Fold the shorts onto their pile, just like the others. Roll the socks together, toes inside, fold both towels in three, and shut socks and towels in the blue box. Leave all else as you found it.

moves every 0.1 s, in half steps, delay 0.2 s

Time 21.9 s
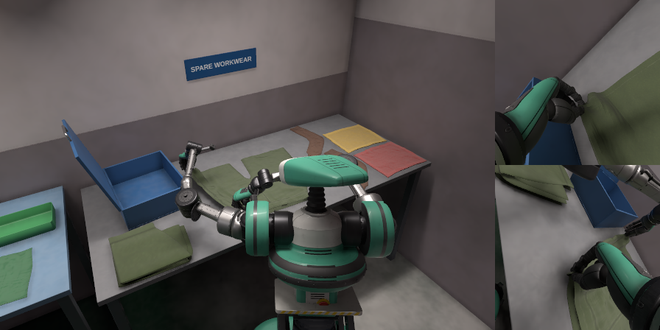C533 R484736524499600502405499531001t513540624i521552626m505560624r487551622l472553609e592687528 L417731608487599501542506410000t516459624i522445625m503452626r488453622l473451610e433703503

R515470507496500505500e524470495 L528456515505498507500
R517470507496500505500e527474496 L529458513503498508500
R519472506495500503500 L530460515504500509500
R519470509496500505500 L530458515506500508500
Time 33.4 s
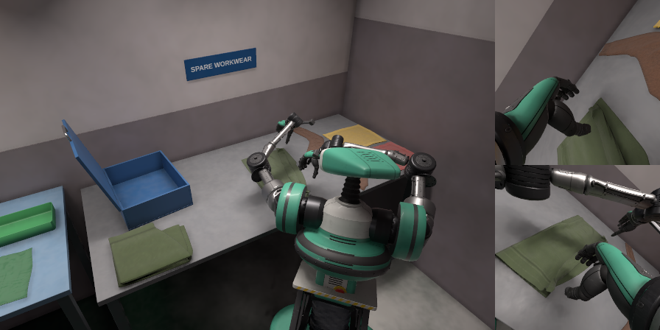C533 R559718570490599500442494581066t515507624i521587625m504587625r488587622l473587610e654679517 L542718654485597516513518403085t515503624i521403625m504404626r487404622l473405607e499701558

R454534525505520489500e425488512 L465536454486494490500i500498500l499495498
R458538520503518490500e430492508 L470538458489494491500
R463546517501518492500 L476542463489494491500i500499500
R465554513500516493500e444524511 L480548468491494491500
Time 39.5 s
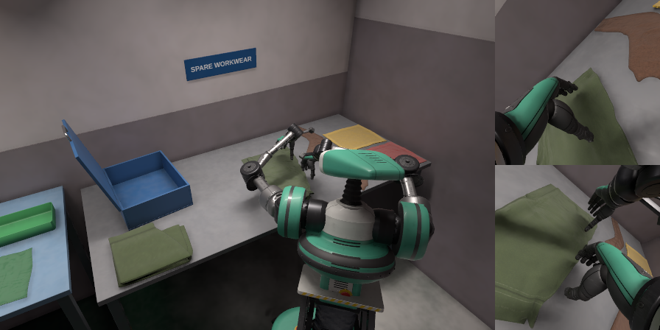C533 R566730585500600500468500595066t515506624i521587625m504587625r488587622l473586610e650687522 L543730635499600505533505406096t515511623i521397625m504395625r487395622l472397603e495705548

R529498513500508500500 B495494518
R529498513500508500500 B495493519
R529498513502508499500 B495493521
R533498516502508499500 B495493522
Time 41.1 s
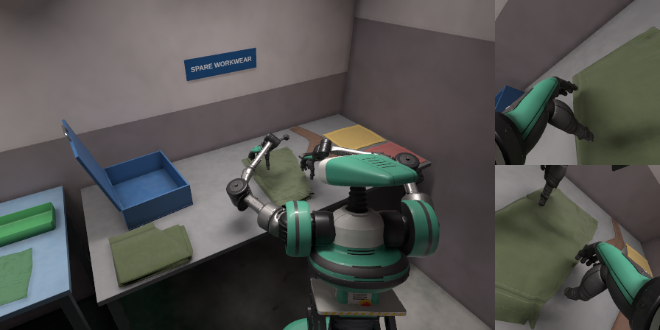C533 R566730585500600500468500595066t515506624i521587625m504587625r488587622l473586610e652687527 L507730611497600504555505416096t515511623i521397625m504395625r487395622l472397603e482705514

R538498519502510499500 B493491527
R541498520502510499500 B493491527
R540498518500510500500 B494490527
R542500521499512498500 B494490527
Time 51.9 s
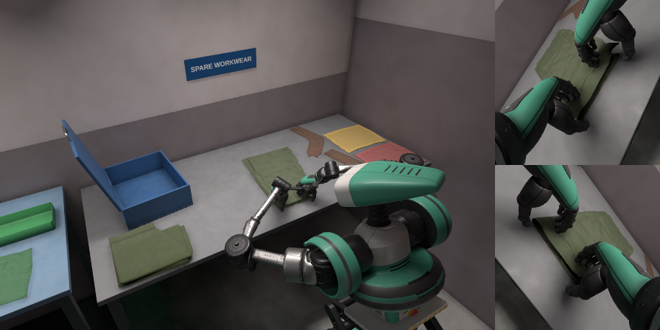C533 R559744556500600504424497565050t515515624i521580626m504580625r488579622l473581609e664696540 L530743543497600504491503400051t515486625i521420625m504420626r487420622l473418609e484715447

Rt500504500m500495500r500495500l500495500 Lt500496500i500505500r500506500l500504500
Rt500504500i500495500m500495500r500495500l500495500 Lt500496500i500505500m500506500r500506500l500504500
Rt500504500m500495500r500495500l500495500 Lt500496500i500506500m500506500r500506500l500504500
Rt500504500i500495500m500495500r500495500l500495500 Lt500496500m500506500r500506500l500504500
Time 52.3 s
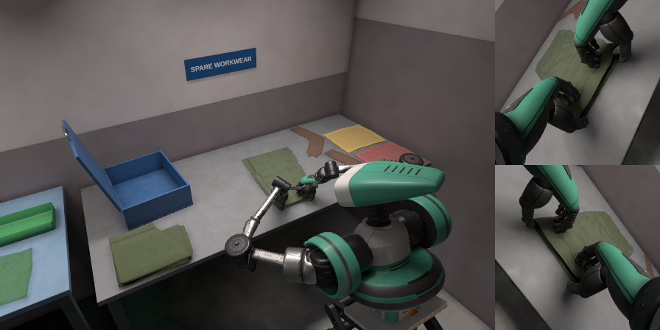C533 R559744556500600504424497565041t515521624i521577625m504576625r488572622l473574609e664696540 L530743543497600504491503400042t515480625i521423626m504424626r487428622l473424609e484715447

Rt500504500i500495500m500494500r500495500l500495500 Lt500496500i500506500m500507499r500506500l500504500
Rt500504500i500495500m500494500r500495500l500495500 Lt500495500i500507500m500507499r500506500l500505500
Rt499504500i500495500m500494500r500495500l500495500 Lt500495500i500507499m500507499r500506499l500505500
Rt499504500i499494500m500499499r500495500l500495500 Lt500495499i499503499m500506499r500506499l500505500
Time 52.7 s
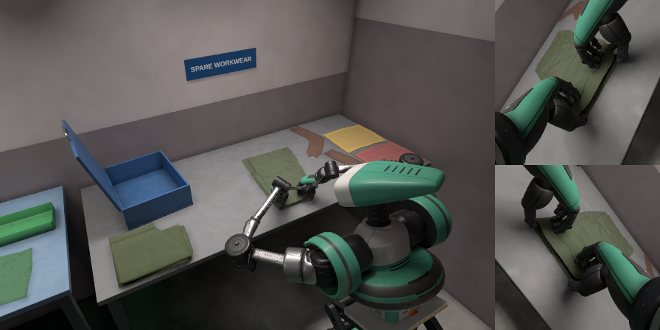C533 R559744556499600504424497565034t516525625i522575626m504573626r488566622l473568609e664696540 L530743543497600504490503401033t515475625i522425626m504428626r487435622l473429609e484715447

Rt500505500i499494500r500495500l500495500 Lt500495499m500506499r500506500l500505500
Rt500505500i499493499r500494500l500495500 L498508497t499496500m500506500r500505500l500505500
Rt500505500i500497499r500494500l500495500 Li500501500r500505500l500505500
Rt500505500r500494500l500495500 Lt500498501m500501500r500505500l500505500
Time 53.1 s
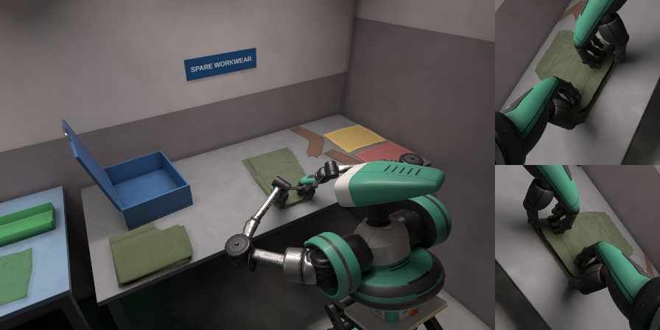C533 R559743556499600504424497565027t515531625i521573626m504572625r488560622l472561609e664696540 L530743543497600504490503401025t515469624i521426625m504433626r487442622l473436609e484715447

Rt500505500r500494499l500495500 Lt500496500r500505500l500505500
Rt500505500i499499500r500494499l500495500 Lt500495500r500505500l500505500
Rt500505500r500494500l500495500 Lt500494500r500506500l500506500
Rt500505500i500499500l500495500 Lt500495500l500506500
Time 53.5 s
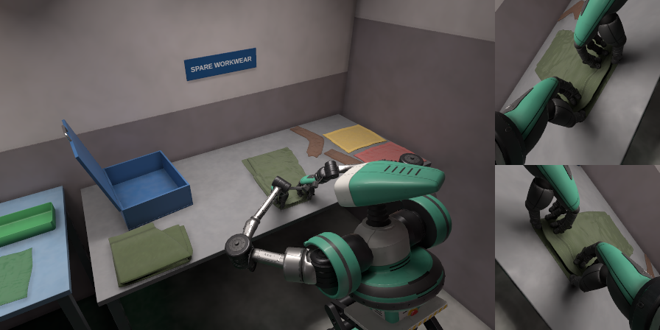C533 R559744556500600504424497565023t515535625i522573625m504573625r488553622l472556609e664696540 L530743543497600503491503400022t515466625i521426626m504432626r487448622l472441609e484715447

Rt500506500i500499500r500496500l500496500 Lt500495500l500506500
Rt500507500 Lt500495500l500505500
Lt500494500
Rt500505499m499500500r500502500l500501500 L497510500t500494500
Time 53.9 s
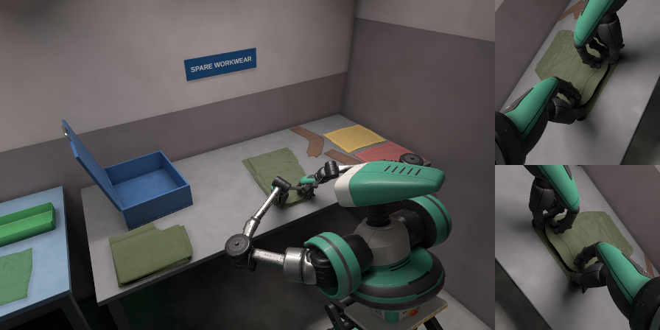C533 R559744556500600504424497565016t515542625i521574626m504573625r488548622l472550609e664696540 L530743543497600503491503400016t515460625i521426626m504432626r487453622l472449610e484715447

Rt501513495i499491499m500494499r500518500l500516500
Rt502524489i499484497m500491498l501517500 Lt501488495i499509498m500507498r500484500l500487500
Rt503530484i499479495m501489497 Lt502476489i499515497m500510497r500485500l500485500
Rt503524487r500504500 L496508498t503470483i499520495m500512496
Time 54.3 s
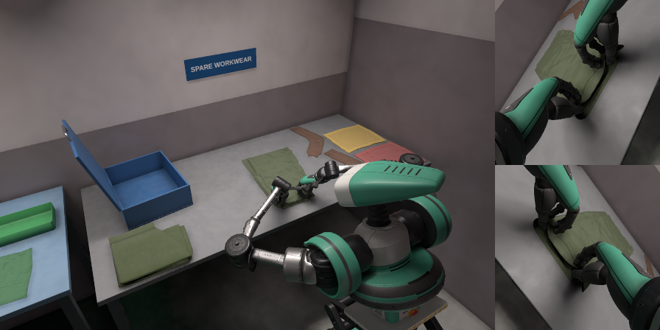C533 R559744556500600504424497565002t516553622i521571625m504569625r488561622l472562610e664696540 L530743543497600503491503400008t516453624i521427625m504433626r487449622l472448610e484715447

Ri499482495 L498508497t503476487r501497500
hold
hold
Rt502523487i499481495m500491498r500499500l500499500 Lr500501500l501501500
hold
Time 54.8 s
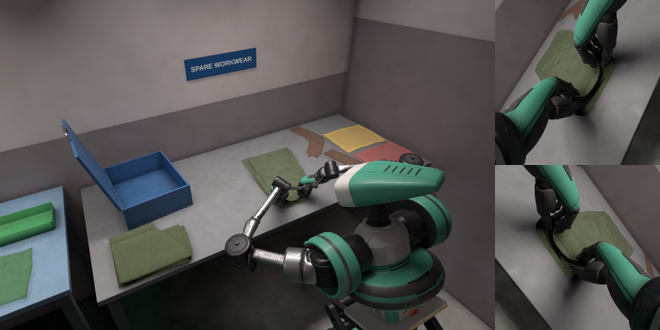C533 R559744556500600504424497565000t516555622i521571625m504568625r488564622l473566609e664696540 L530743543497600503491503400000t516445622i521430625m504435625r488439622l473437610e484715447

L496510498
Rr500499500
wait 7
L498508497
hold
hold
L496510498
hold
hold
hold
hold
hold
hold
R503500498 L499500496
R504490495 L503488493
R505478489500502497500 L505476489498498501500
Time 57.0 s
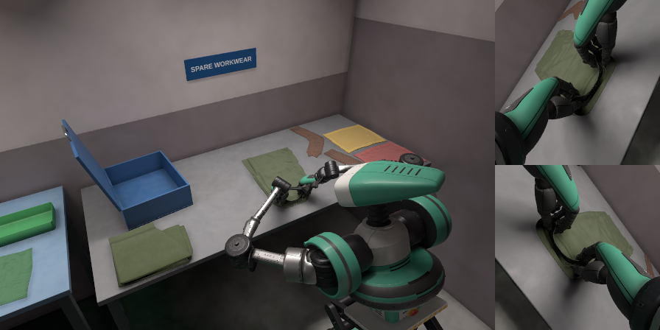C533 R559743555500600504424497565000t516556622i521571625m504568625r488563622l473566609e664696540 L530743542497600503491503400000t516445622i521430625m503435625r488439622l473437610e484715447

R506466484 L510466486m501511496
R507462475t503523487l500499500 L512462479500498500500i499518495
R512464472i499481495 L515464472500498500500m501509497
R516468464500502500500 L519470464500498500500
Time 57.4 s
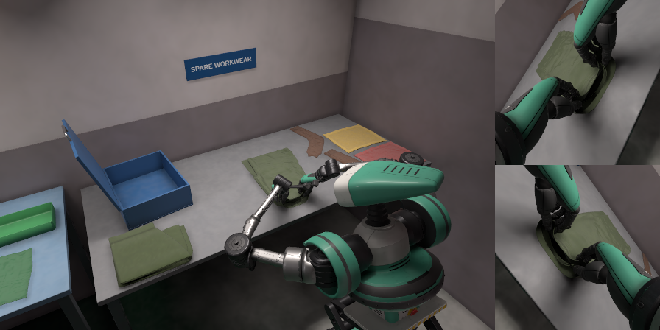C533 R560739553501600504425498566000t516555622i521570626m504567625r488563622l473566609e664693539 L532738540496600503491502400000t517445622i521430625m503437625r488439622l473437610e484713447

R521472460 L521472460500496500500t502477487
R522476455499502498500t503524486 L523474457l500501500
R523476454499502498500r500499500 L523476454r500501500
R522478455 L523476454497498500500
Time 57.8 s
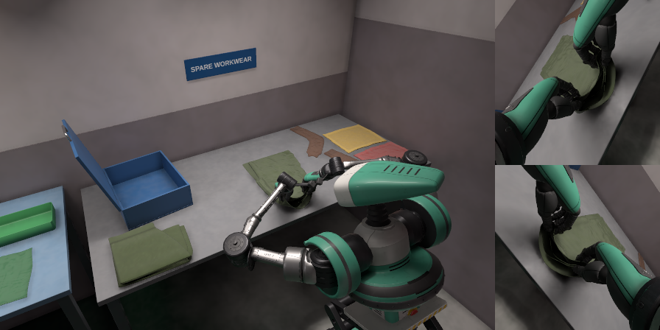C533 R564732545501600504426498567000t516555622i521570626m504567625r488563622l473565609e667691538 L536732532496600503494503400000t517444622i521430625m504438625r488439622l473437610e483711445

R522476455500502500500 L523476457
R520472459500504500500 L521472460m501508497e497482495
R518470463499504498500 L519468464500498500500e498478497
R514466468498502497500 L517464468498496501500
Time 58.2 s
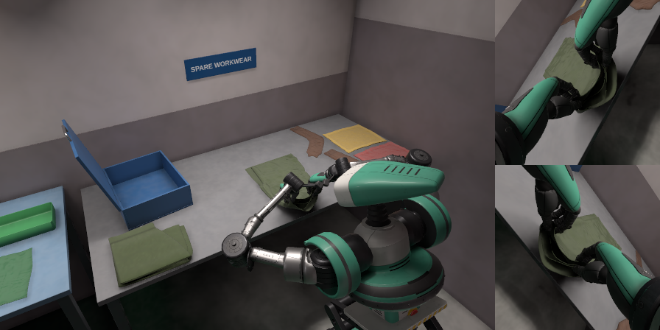C533 R569727536501600505427497568000t516555622i521570626m504567625r488562622l473565609e669688537 L541727523496600502495502400000t517444622i521430625m504438625r488440622l473438609e482708443

R512460469498502497500 L515462470497496500500
R512458472498502497500 L515460472497498500500
R510456473498502497500 L513456473497498500500
R508458477e497474492 L511456477497498500500
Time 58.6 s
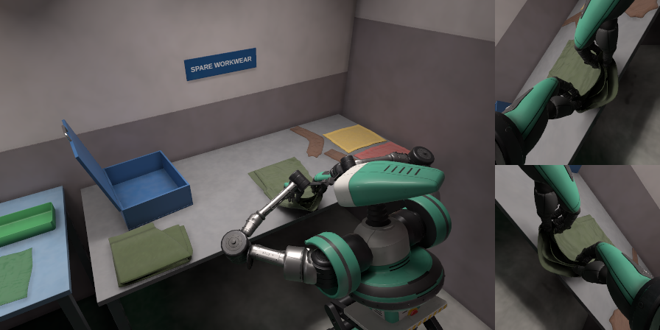C533 R571719530503600503428500570000t516555622i521570626m504567625r488562622l473565609e669684536 L544719517496600501497501400000t517444622i521430625m504438625r488440622l473438609e482704444

R508460480499502498500 L509460481497498500500
R507466485499502498500 L507468485497498500500
R505474489499502498500 L506476488
R503484493 L503484493
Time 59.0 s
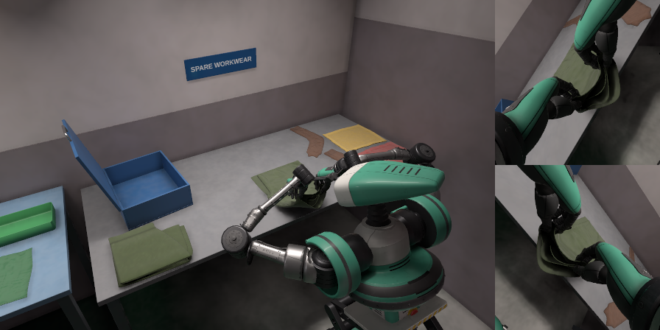C533 R573712526504600502429501571000t516555622i521570626m504567625r488562622l473565609e668680535 L545712513496600500498500400000t517444622i521430625m504438625r488440622l473438609e483700446

R500494497 L500492497498500501500
hold
hold
hold
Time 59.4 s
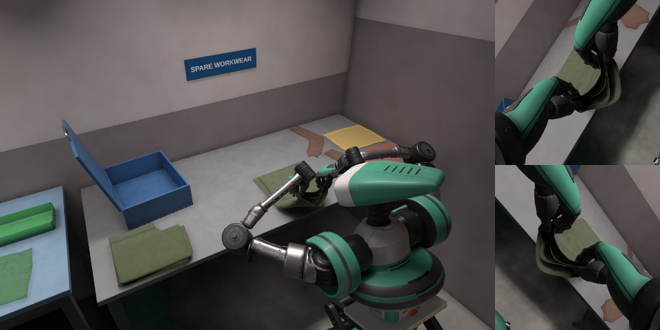C533 R573710525504600502429501571000t516555622i521570626m504567625r488562622l473565609e668679535 L546709512496600499499499400000t517444622i521430625m504438625r488440622l473438609e483699447

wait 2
R496496508 L496498508
R490494520 L488496518
R480490534 L479492532502498499500
R475488545501500502500 L474488543
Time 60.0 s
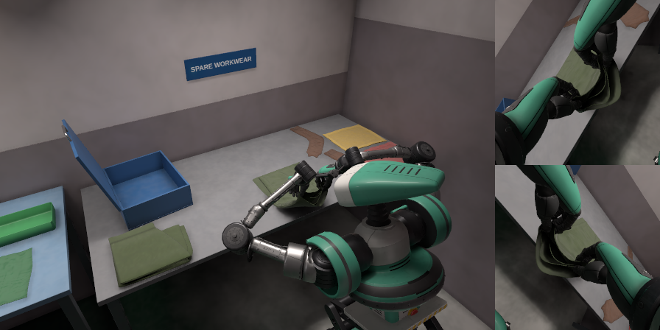C533 R572709527504600502429502571000t516555622i521570626m504567625r488562622l473565609e667679535 L545709514496600498498498400000t517444622i521430625m504438625r488440622l473438609e483699447

R472486550m500492497 L470486548
R472486550 L470486548500498500500
R472486550500500503500 L470486548
R472486550 L470486548503498500500
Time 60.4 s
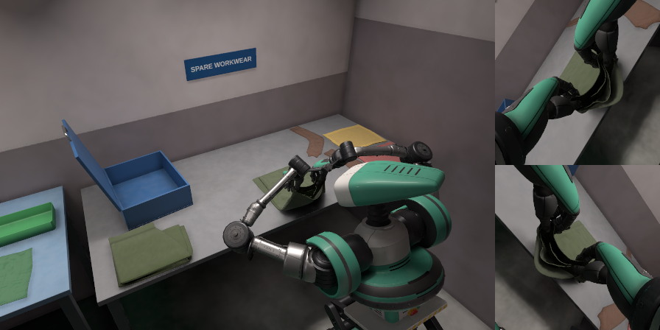C533 R568707535504600502429501571000t516556622i521570626m504567625r488562622l473565609e663679536 L540707522497600499499499400000t517444622i521430625m504438625r488440622l473438609e484699449

R473486551m501492497e481494501 L470486548503498500500
R473486549 L471486545e507490513
R476488539 L475490537503498500500
R483490527 L481490526503498500500
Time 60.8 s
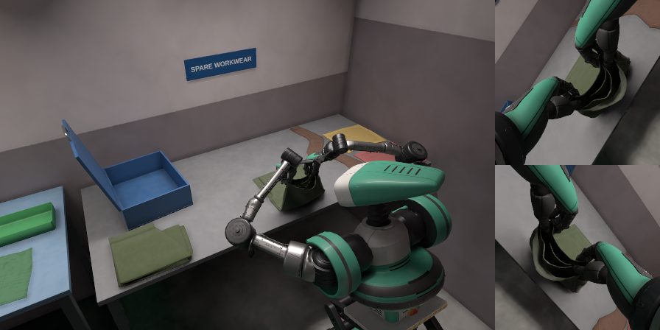C533 R562705545503600502429501571000t516556622i521570626m504567625r488562622l473565609e659679537 L534704532497600499501499400000t517444622i521430625m504438625r488440622l473438609e486698453

R492494513 L491496511
hold
R502498499501500502500
hold
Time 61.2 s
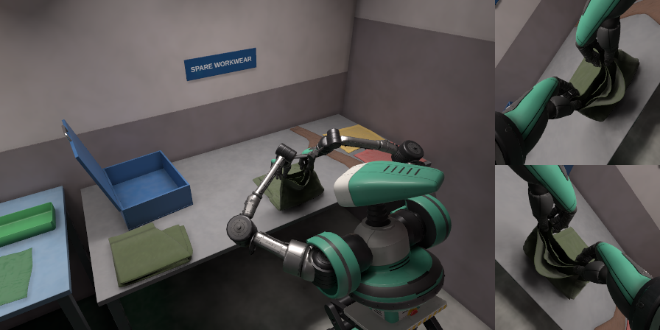C533 R559703551503600502429501571000t516556622i521570626m504567625r488562622l473565609e657679537 L531703537497600500502500400000t517444622i522430625m504438625r488440622l473438609e487697454

hold
hold
hold
B502500500
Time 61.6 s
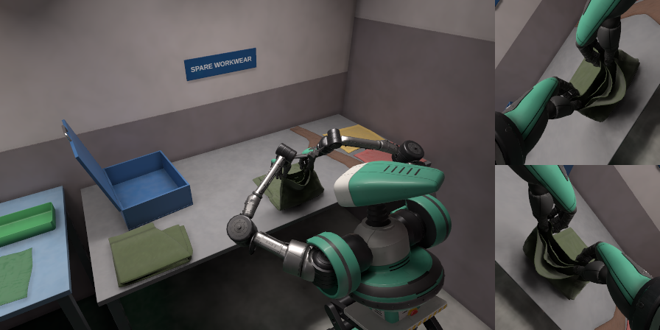C533 R559703550502600502429500571000t516556622i521570626m504567625r488562622l473565609e657679537 L531703537497600500502500400000t517444622i522430625m504438625r488440622l473438609e487697454

B506500500
B512500500
B518501500
B524501500
